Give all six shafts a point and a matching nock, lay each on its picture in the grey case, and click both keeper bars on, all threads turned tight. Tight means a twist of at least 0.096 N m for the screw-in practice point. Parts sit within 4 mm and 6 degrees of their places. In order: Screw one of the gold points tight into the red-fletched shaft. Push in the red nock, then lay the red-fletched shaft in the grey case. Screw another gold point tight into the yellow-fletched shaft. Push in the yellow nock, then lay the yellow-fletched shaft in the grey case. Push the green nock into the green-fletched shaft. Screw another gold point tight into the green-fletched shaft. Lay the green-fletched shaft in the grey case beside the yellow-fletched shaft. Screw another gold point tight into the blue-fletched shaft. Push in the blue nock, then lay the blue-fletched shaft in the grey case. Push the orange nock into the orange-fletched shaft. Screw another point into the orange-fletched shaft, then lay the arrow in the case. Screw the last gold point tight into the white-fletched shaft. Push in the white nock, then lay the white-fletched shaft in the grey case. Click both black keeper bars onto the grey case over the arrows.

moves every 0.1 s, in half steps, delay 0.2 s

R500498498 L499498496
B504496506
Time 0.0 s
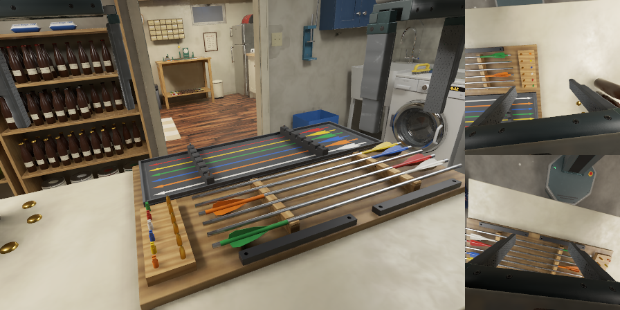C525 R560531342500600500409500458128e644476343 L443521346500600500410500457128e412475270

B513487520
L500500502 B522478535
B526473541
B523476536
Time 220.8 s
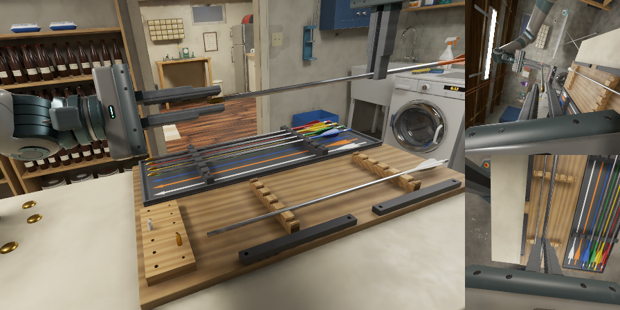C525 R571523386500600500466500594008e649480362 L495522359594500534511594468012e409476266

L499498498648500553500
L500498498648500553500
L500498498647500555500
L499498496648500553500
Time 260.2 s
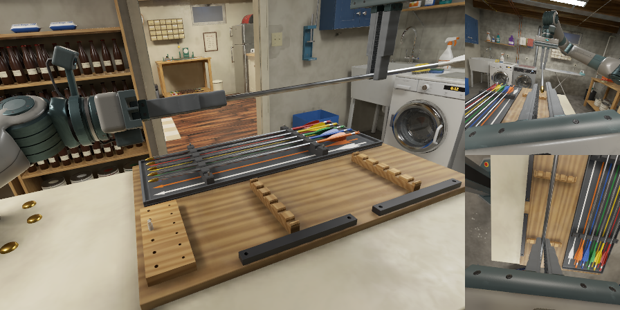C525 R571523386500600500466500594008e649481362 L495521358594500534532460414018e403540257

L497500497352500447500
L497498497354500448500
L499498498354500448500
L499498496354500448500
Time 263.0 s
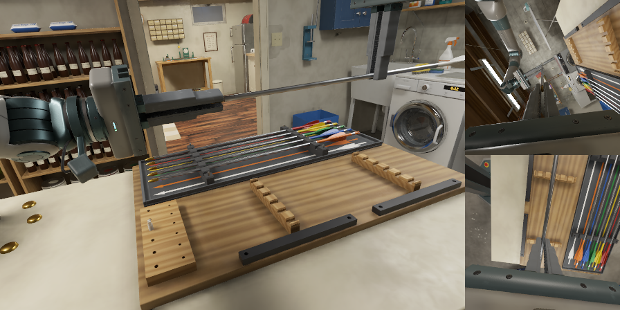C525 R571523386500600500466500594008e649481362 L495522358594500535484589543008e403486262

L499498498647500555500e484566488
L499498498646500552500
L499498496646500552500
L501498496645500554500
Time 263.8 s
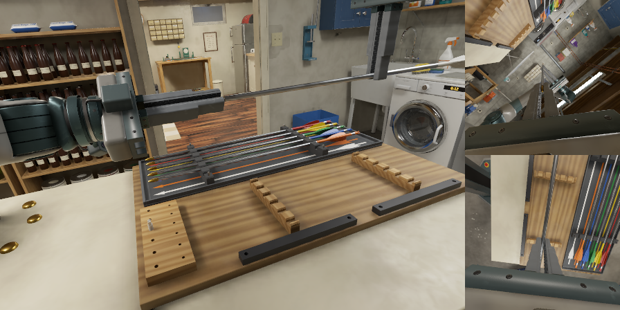C525 R571523386500600500465500594008e649481362 L495521358594500534474435571008e398510257

L500498498646500552500
L500498498646500552500
L501498496646500552500
L501498496648500553500
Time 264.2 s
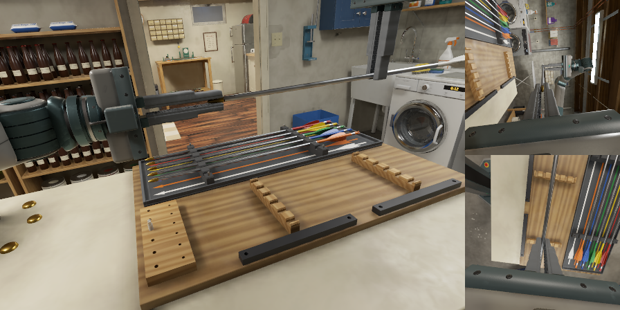C525 R571523386500600500466500594008e649481362 L495521358594500535502400496008e398521256

L499498496648500553500e521572507
L499498498647500555500
L499498498632500549500
L500498498591500533500
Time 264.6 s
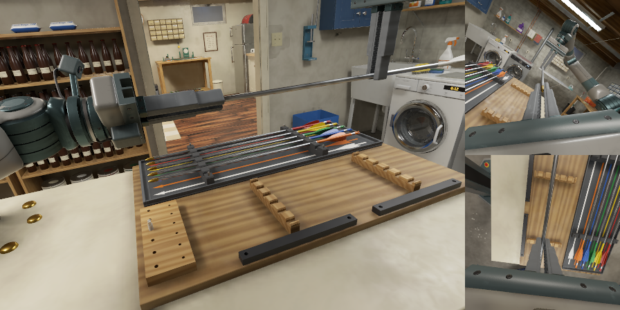C525 R571523386500600500465500594008e649481362 L495521358594500535528441424008e400534256

hold
hold
hold
hold
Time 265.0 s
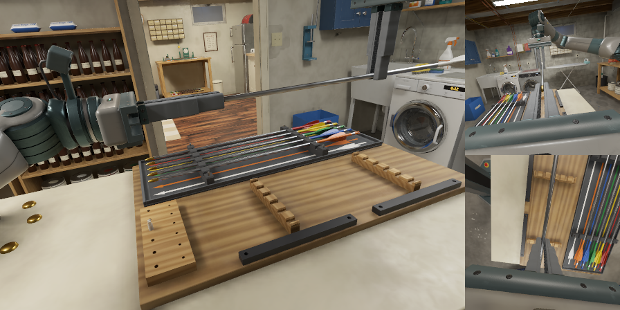C525 R571523386500600500466500594008e649481362 L495521358594500535535500406008e403542257

L499498496452500484510
L499498496407500467500
L499498496371500454500e480436499
L499498496358500449500
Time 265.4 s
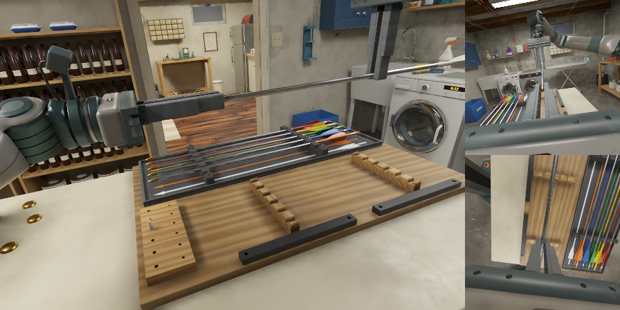C525 R571523386500600500466500594008e649481362 L495521358594500535535496406018e403542257

L499498498355500446500
L499498498353500445500e485426501
L499500498352500447500
L497498497354500448500
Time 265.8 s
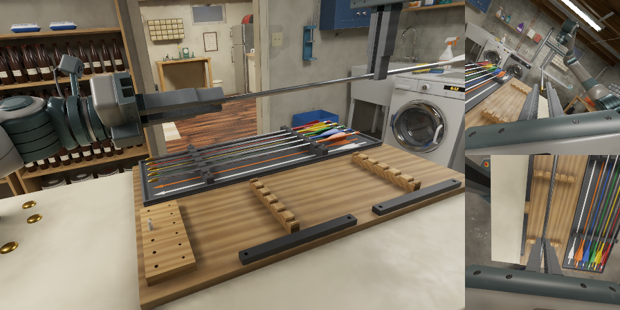C525 R571523386500600500466500594008e649481362 L495521358594500534522424439018e400531256

L499498498354500448500
L499498498354500448500
L499498496354500448500e500426510
L499498496354500448500
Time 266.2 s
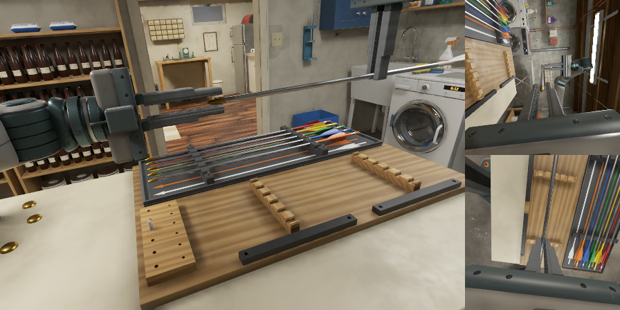C525 R571523386500600500466500594008e649481362 L495521358594500534493402518018e398519256

L499498496354500448500
L500498498352500447500
L500498498352500447500e515422516
L499498498354500448500
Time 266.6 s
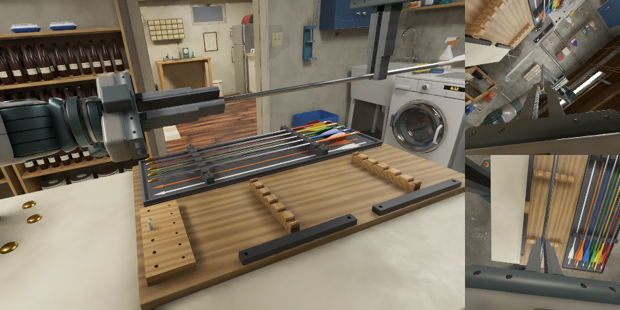C525 R571523386500600500466500594008e649481362 L495521358594500534469454583018e398507257

L499498498354500448500
L499498496354500448500
L499498498354500448500e527430523
L499498496355500446500
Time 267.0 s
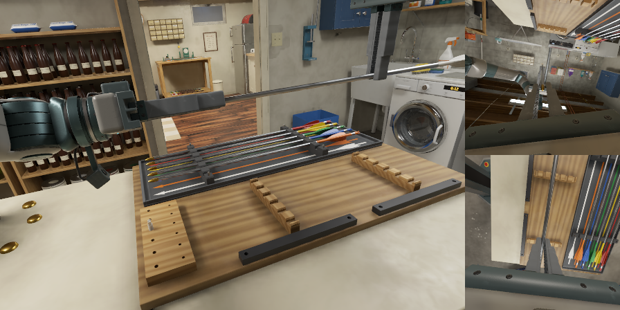C525 R571523386500600500466500594008e649481362 L495522358594500535469541586018e400495260

L499498498355500446500
L501498496353500445500e538436530
L500498498353500445500
L500498498369500454500
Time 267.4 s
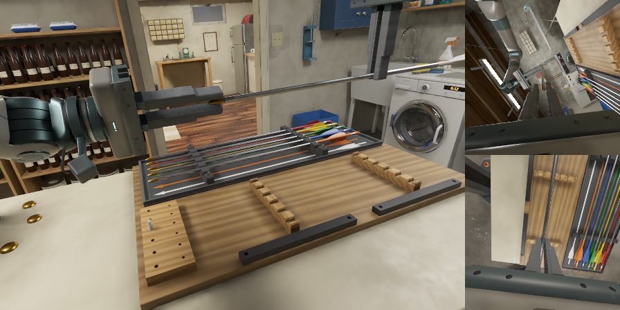C525 R571523386500600500466500594008e649481362 L495522358594500535491597524018e404484263

L499498498447500481500
L499496496538500513482e494514499
L499498496606500538500e471554485
L499498496636500550500e460578478
